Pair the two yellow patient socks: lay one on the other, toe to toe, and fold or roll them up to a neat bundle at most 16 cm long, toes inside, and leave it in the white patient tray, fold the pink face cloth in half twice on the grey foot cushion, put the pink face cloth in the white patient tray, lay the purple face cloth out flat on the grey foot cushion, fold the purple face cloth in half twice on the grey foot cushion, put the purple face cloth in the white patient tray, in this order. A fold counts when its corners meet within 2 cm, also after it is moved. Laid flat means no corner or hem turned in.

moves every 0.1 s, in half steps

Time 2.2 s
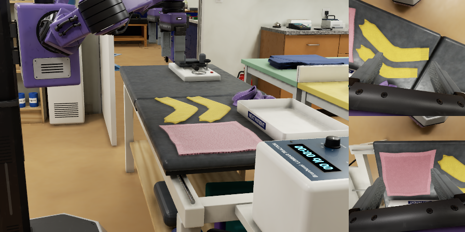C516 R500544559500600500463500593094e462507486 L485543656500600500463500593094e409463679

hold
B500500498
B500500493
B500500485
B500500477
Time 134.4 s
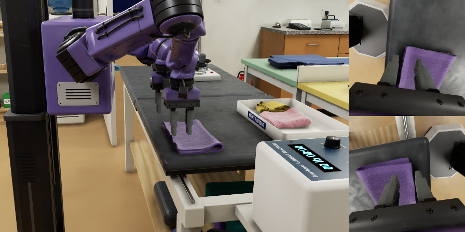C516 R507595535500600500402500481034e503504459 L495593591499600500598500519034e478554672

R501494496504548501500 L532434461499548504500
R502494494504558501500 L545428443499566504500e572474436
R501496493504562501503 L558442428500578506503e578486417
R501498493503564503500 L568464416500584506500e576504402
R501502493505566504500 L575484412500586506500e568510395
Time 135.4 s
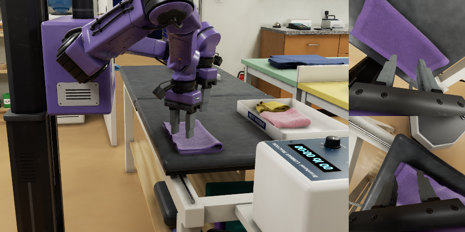C516 R508595532500600506423496564041e498499456 L522583559492600505560509421041e503549637

R501508496504564501500e493490499 L581512408497582503500e523486389
R501508498506564502500 L578518406497578503500e514496384
R501508498506564502500 L565536411499562502500e504504392
R501508498506564502500 L544560419499538502500
R501510498504562501500 L524574436
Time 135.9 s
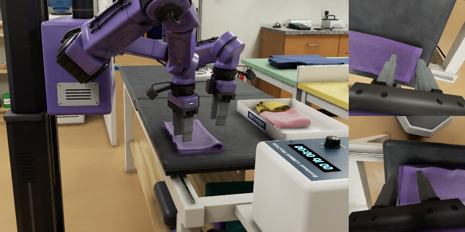C516 R508597531502600509459493591041e497496457 L535589541491599508520510402041e506548614

R500512500504556501500 L506574454
R500512500502542501500 L498558475
R500508500502524501500 L496536489
hold
hold
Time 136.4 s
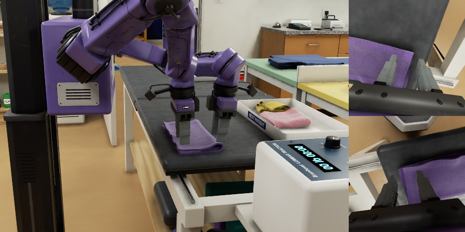C516 R509598531504599510481491598041e496494459 L535598537492599508519509402041e504553608

hold
hold
R500522500500494497500e513514503 L493522505500494500500
R500542500500488497500 L488542508499488502500
R501552498500488497500 L488554508499488502500e489538512
R503548500 L493548505e489534504
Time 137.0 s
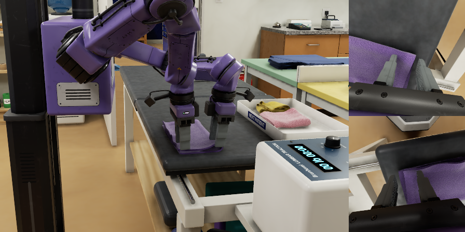C516 R509603531504599510477491597041e499497460 L534603537491599507524509403041e503557610

R500532503503496500500 L495532506502498501500
R499516507506500500492 L496516507504500501492
R496504510507500501500 L496506510507500501500
R498504511507500501490 L497504513509500502490
R497504513507500504500 L498504514509500502500
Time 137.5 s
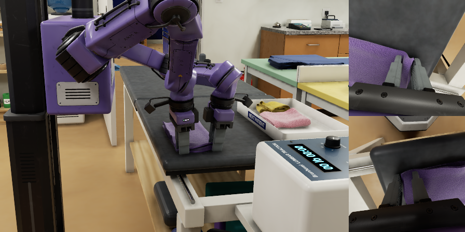C516 R508607533504599513475488596023e501499461 L533607539491599510525512404023e503558609

R498504511507500504492 L498504514509500502492
R497502513509500502500 L498504514509500502500
R498502511507500501492 L498504514506500502492
R498502511504500501492 L499502510504500501492
R499502507502500501495 L499502507502500501495
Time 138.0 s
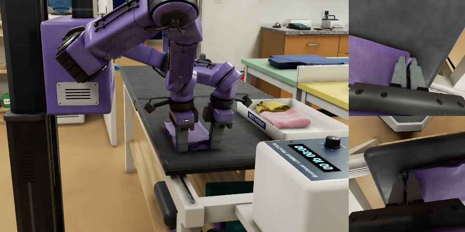C516 R508607535503598519475483595009e501500459 L532607541489598515524517404010e503557610

L500502506502500501495
hold
hold
R499504502
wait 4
Re503522487
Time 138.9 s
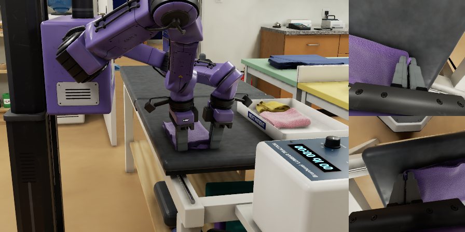C516 R508606536503598519476482595006e501500460 L532607542489598515524518405007e503556610

Re504546469
Re504570453
Re503580452
Re500584452
Re497584458
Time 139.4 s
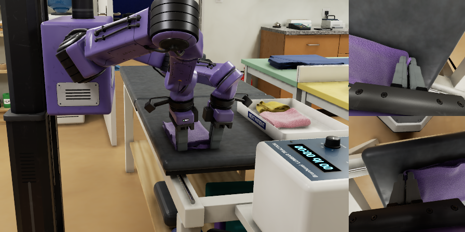C516 R508606536503598519475482595006e502512452 L532607542489598515524518405007e503557610

Re495580463
R498480509496502499500 L499480510496500499500
R496448523489502498500 L496450523490502496500e507486546
R493416542481504497500 L493418542483504495500e509476577
R490394560477504496500 L491398559478504494500e506470596
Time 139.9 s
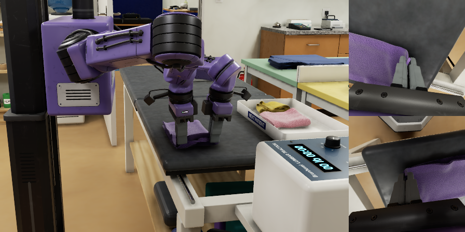C516 R508600538504599514476487596005e503516452 L532601544490599511524513404007e504555616

R485392577477506496500 L485394575477506496500e499472611
R480400589477504496500 L481400588476506497500
R477422605476504494500e517414659 L480422602476506497500
R475446619474504496500e510432677 L478446616474506496500
R471482627474506496500e505458688 L476480621476506494500
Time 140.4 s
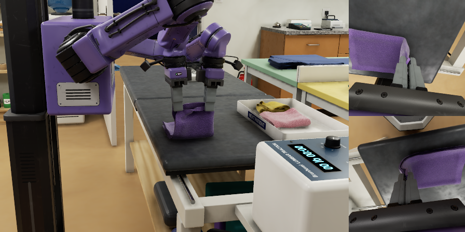C516 R504581557508600497480505598005e508497481 L528583562494600494520495402007e501552640

R473516628477506496500e498486693 L475514622476506494500
R475548616478506494500e493512680 L477544611477506496500
R478572601478504494500e492540663 L482566596479504497500
R482578578483504495500e494554631 L485572575481504497500
R488570556486502495500e493552598 L489566555486504495500e423540554
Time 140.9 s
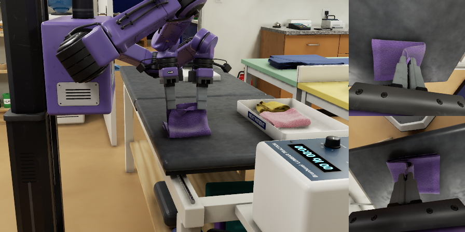C516 R500589580510597479484522596005e508499517 L524590584496597477517478404007e483566662

R493550532 L492546533e449516537
R498528514 L497524516496502499500e475502523
R499512504 Le489500509
hold
hold
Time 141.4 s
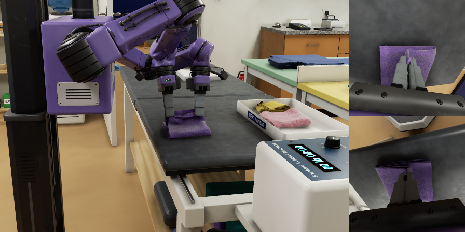C516 R499596584511596476485525595005e507504524 L523596588497596474515474404007e477568667

hold
R500512506504496501500 L501512508504496501500
R499524513510492504500 L498522517510492501500
R500532516513490503500 L498528520514490502500
R498530514513492503500 L497526519511490502500
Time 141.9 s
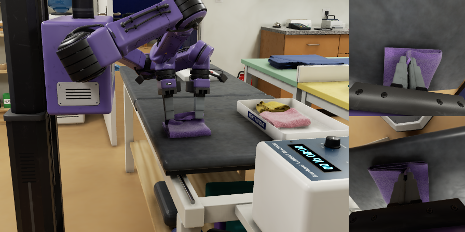C516 R499599586511597480481522596005e508506524 L523599590497597478518479404007e476567667

L498518511509494502500
L498510506504496501500
R499502502503498500500
hold
hold
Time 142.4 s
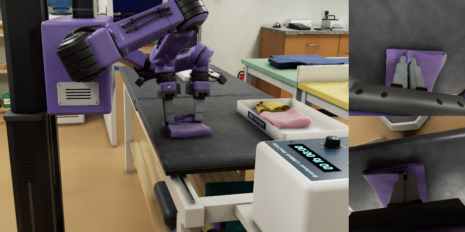C516 R498601587511598485479517596005e509507523 L523601592497598481521482404007e476567668

hold
R497502503 L500500500503500500500
R495502509502500501500 L499500502504500501500
R494502510 L499502502
R494500510504500501500 L497502500504500501500
R493500508 L497502500
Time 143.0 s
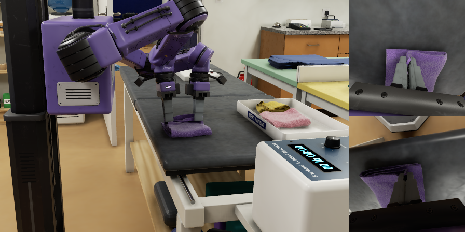C516 R498601589510598486479516596005e509508524 L522602592497599483521484403007e477567667

R496500505
Re504508498
hold
hold
hold
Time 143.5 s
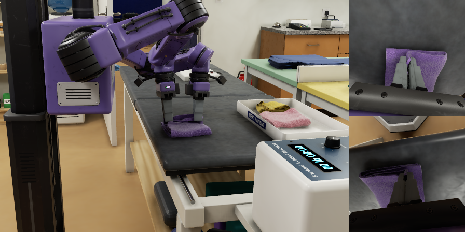C516 R497601589510599487479515597005e509509524 L522602592496599484521485403007e477566667

hold
R494498498 L497498500500498500500
R490496496 L493496499
R487496497499498502500 L490494496
R486496498 L490496496
hold
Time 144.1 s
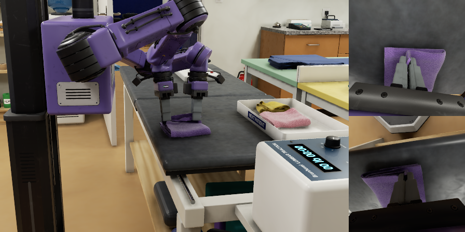C516 R496601589510599486478516596005e509508524 L521601591497599484522485404007e477566668

L497498500
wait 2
L500500500
hold
R499500502503500500519 L500500500502500501517
R497498503509500502500 L500500503506500502500
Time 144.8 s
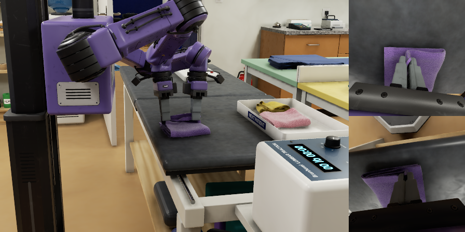C516 R495601589510599486478516596012e509508524 L520601591496599484522485404020e477566668

R496498507514502502532 L499498507513500503523
R495496514519502503500 L495498514517500505500e518486495
R494492519520500504500 L493492517517500505500e517482496
R496486520520500504500 L493488520517500505500
R495476514516500503500 L494476516516500503500
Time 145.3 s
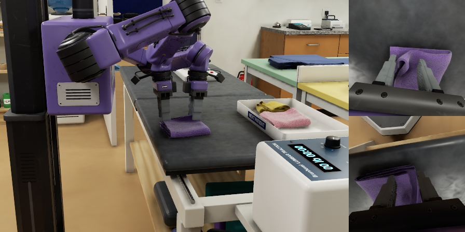C516 R494599591508600498478504598044e511508520 L520600594494600494522495403043e480562667

R498466509 L496464510
R499464504e499488486 L499464504
L499474502
hold
R500496500
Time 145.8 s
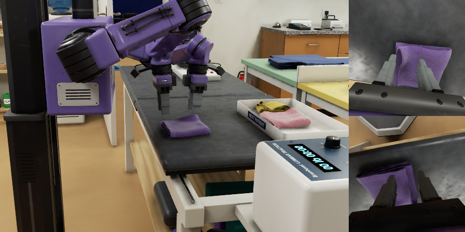C516 R494594593507600502479499598044e511506517 L519594595493600499522500402043e482557667

hold
hold
R498498490500488500503 L503498503500490500503
R499496480500476500506 L505496504500478500507
R498492469500464500500 L508492507500464500500
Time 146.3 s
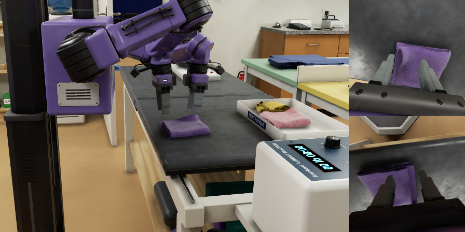C516 R494594591507600503471499596050e511506516 L520594596493600498529500404050e482556668

R499492462499456502505e518512455 L506490508500456500504e494490510
R503490454499450502500e522516445 L505490512500448500500e490492515
R505492449499444502505e521520436 L501492514500444500506
R511492445500440500500e520522429 L495492514500440500500
R513492442500436500505e518526425 L488492514500436500505
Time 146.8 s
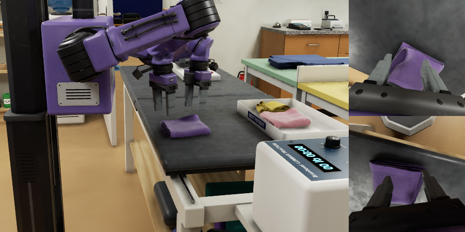C516 R495592581505600505438499578065e515509504 L520592598494600495563500422066e480554671

R519496442498432499500e516532424 L479494511500432500500
R523498443498428499506e512536426 L474496509500428500506
R529502449497428500500e510540429 L465500504500428500500
R533504454497428500500e507542434 L459504498502428501500
R532506461497428500500e505542443 L453506490502428501500
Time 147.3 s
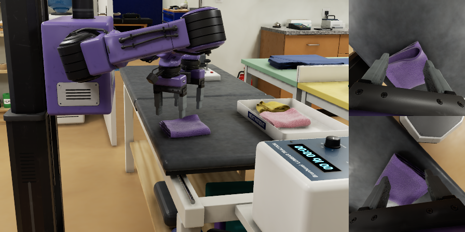C516 R500592570502600506408500538071e518517489 L513592599497600494593500462071e476550676

R531510468500430500500e503542452 L452508482502430501500
R528512477500432500500e502542464 L452510476502434501500
R526512483500436500500e501536472 L454512473500438500500
R523512489498442499500e502534483 L459512471500442500500
R519512493498448499500 L463512473500446500500
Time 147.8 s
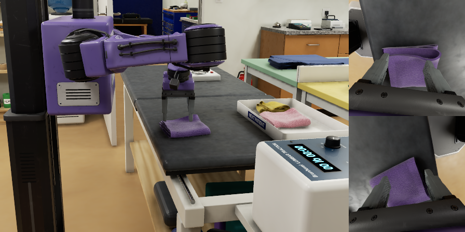C516 R505594566499600506400499496071e518525481 L505594595500600494600500503071e475549676

R514512496498454499500 L468510472499454502500
R510510498500462500500 L474510475499462502500
R507508498500474500500 L483506483500474500500
hold
hold
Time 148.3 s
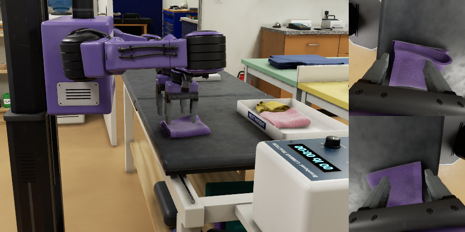C516 R507596566498600506404500472071e518528480 L500595591502600494596500528071e477548675

hold
hold
R494500500505498483500 L491514498505500491500
R489500501508498470500e500494497 L484528494507498483500
R486504501510498471500e499494502 L484542494509498478500
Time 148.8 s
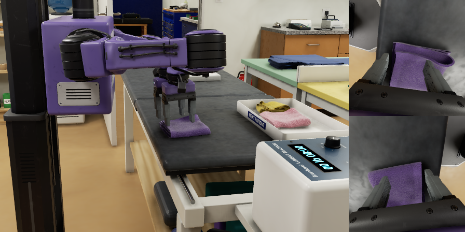C516 R506596566508599508405510471071e518528480 L499598590507600497596494529071e478549674

R492512501e500506500 L493548496507498480500
R497532500e502518501 L498546499503500487500
R500550500e502532507 L500540500501500493500
R500556500e502534510 L504526501500500494500
R502548501498500499500e503532508 L509514502501500493491
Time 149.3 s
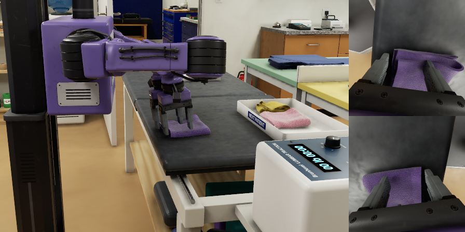C516 R506604566512599510405515471071e519531480 L498606590516599499594485529069e477554673

R504530501500500497500e502520504 L513504503504500493500
R509516502501500496491 L513504503502500494490
R513506503502500494500 L519504506504500493500
R514502505504500493490 L516502506502500494490
R519502506502500491500 L517502507501500493500
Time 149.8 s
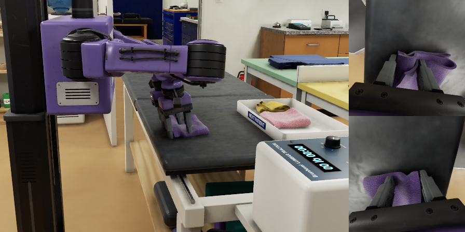C516 R507606566516598511406519471053e519534481 L501606591521598501594479529042e477554673

R517500505502500491490 L516500506501500493490e495506503
R519500506502500491500 L516500506501500493500e496508499
R514500505502500491490 L514500505504500493490
R514498505502500491500 L516500506504500493500
R514500505501500493490 L514500505502500494490
